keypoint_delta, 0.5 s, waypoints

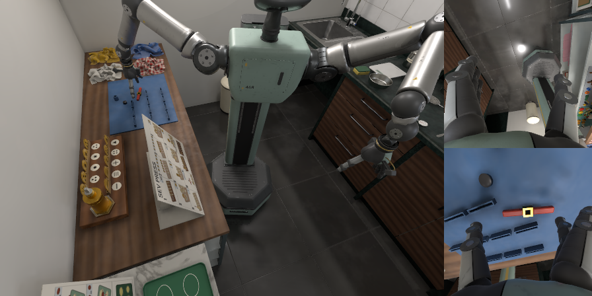R -500 845 1107, 0 100 -1, -6 1 100, 126, tips 0 -76 145, 23 101 131, 0 74 147, -23 101 131. L 563 690 445, 0 100 0, -100 0 2, 126, tips 0 76 145, 23 -74 147, 0 -74 147, -23 -74 147. Base. Camera 1706, 3 79 61, 100 -4 0

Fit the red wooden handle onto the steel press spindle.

R500521523504500503496498503t500500500i500502499m500500500r500502499 L500501500502500500502499500 B500500500
